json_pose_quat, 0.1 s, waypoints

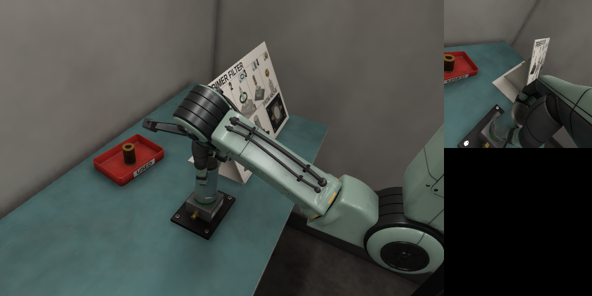R 448 -172 147, 1 0 -100, -6 -100 0, 43, tips 19 25 149, 31 87 150, 7 86 149, -14 52 67. Camera 326 337 636, 14 -77 -63, -96 -25 9
{"arm": {"position": [0.448, -0.172, 0.147], "rotation": [0.002, -1.000, 0.028, -0.003], "gripper": 0.043, "thumb": [0.019, 0.025, 0.149], "index": [0.031, 0.087, 0.150], "middle": [0.007, 0.086, 0.149], "ring": [-0.014, 0.052, 0.067]}}

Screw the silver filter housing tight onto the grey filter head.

{"arm": {"position": [0.449, -0.171, 0.148], "rotation": [0.000, -0.998, 0.056, 0.000], "gripper": 0.029, "thumb": [0.025, 0.068, 0.134], "index": [0.029, 0.064, 0.144], "middle": [0.007, 0.065, 0.141]}}
